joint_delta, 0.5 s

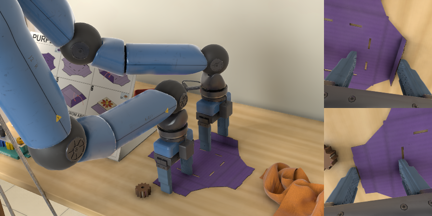R joints -33 9 77 0 -86 90, 425 13 12, 2 1 -100, 83 56 2, 74. L joints -12 26 56 1 -83 -44, 568 109 33, -1 -1 -100, 83 56 -2, 75. Torso joints 742. Base. Camera 131 -884 710, 25 85 -47, 94 -32 -7

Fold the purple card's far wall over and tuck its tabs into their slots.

R501506483502506499501 L486481511506502514499 B500500500
